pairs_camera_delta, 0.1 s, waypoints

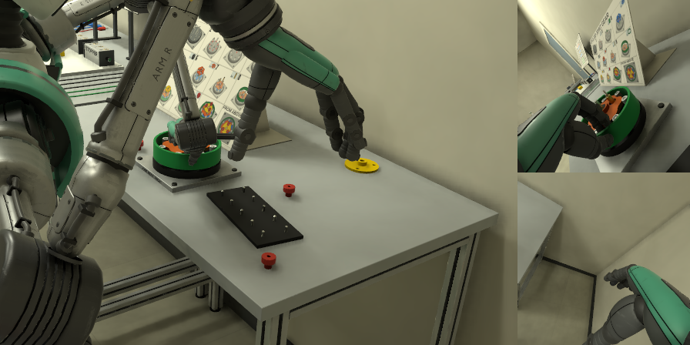R 34 -28 686, -7 91 41, 94 -8 32, 96, tips 15 -12 123, 21 106 124, 4 106 125, -13 107 122, -28 104 102. L -143 -34 1391, -17 61 77, 10 79 -60, 3, tips 15 -38 124, 23 -57 125, 6 -56 125, -10 -43 56, -22 -42 51. Base. Camera 1469, 7 -91 -41

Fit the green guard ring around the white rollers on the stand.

R: position x=+0 y=+0 z=+0 | L: position x=+0 y=+2 z=+0 rotation rx=+0.3 ry=+0.5 rz=-0.2 grip=-3 thumb thumb_x=+2 thumb_y=-18 thumb_z=-7 index index_x=-2 index_y=+8 index_z=-3 middle middle_x=+0 middle_y=+9 middle_z=-4 ring ring_x=+0 ring_y=+1 ring_z=+0 little little_x=+0 little_y=+0 little_z=+0 | base forward=+0 left=+0 turn_left=+0.0
